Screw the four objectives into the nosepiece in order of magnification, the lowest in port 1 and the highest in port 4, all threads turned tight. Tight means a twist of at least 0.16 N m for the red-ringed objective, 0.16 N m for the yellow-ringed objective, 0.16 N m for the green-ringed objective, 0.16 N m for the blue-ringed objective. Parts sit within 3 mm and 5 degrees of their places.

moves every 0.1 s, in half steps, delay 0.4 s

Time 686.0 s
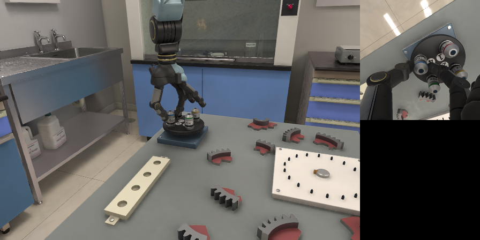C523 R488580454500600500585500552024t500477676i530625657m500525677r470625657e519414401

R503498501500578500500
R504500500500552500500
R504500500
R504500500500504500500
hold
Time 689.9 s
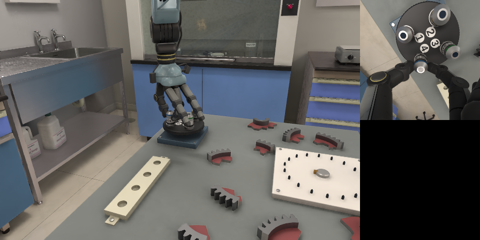C523 R487580454500600500565500424023t500477676i530626655m500523677r470626655e511424383

R515418490500482500500t500491500i500499501m500508501r500499501
R526424484499468498500t500488500m500511501
R533438481499462498500t500487500m500512501
R534452478499460498500t500488500i500499501m500512500
R534464478499460498500m500507500r500500501
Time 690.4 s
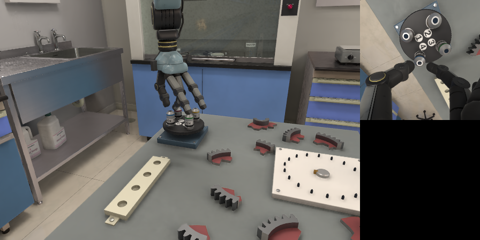C523 R489566454499600500566501425028t500475676i530626655m500526677r470626655e515411380

R534468478499462498500m500503500
R533472479499464498500
R528476483499468498500e518466497
R521482488499476498500e514476497
R514488491499484498500e510484498
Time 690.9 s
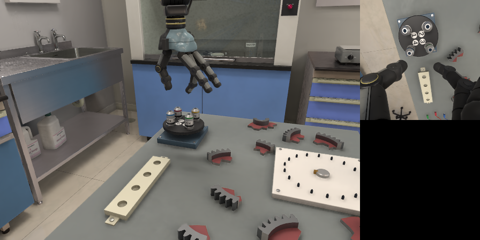C523 R497553449499600500588501452059t500459676i530625657m500541678r470626656e522394379

Re504492500
hold
R500500500498500501500
R500500500
hold
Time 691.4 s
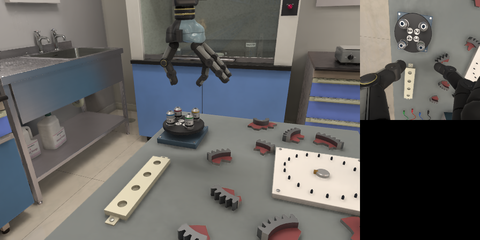C523 R503548446500600500596500472060t500458676i530625657m500541678r470625657e526388379

hold
hold
hold
hold
hold
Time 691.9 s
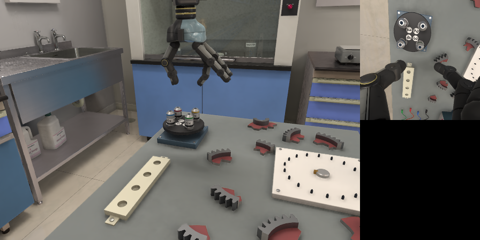C523 R503548446500600500596500473060t500458676i530625657m500541678r470625657e526387380

hold
hold
hold
hold
hold
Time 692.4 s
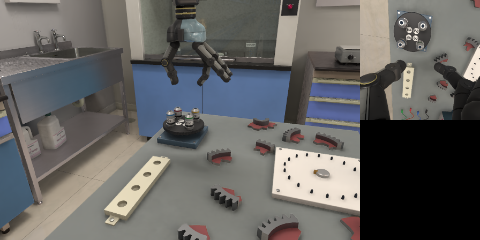C523 R503548445500600500596500473060t500458676i530625657m500541678r470625657e526387380

hold
hold
hold
hold
hold
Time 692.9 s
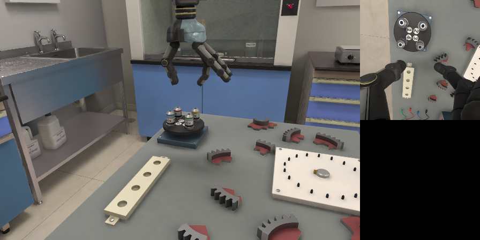C523 R503548446500600500596500473060t500458676i530625657m500541678r470625657e526387380

done
